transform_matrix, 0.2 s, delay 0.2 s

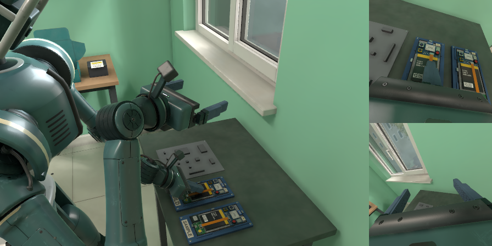R 436 -111 470, 78 60 -16, 59 -80 -12, 110. L 477 61 32, 80 8 -59, 11 -99 1, 0. Base. Camera 299 -669 757, 15 84 -53, 98 -20 -3
right matrix: 0.200 0.592 0.780 0.436 0.006 -0.797 0.604 -0.111 0.980 -0.116 -0.163 0.470; gripper: 0.110
left matrix: 0.588 0.107 0.802 0.477 0.068 -0.994 0.082 0.061 0.806 0.006 -0.592 0.032; gripper: 0.000
base: 0.000 0.000 0.000

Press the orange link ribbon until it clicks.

left matrix: 0.602 0.106 0.791 0.475 0.057 -0.994 0.090 0.063 0.796 -0.009 -0.605 0.018
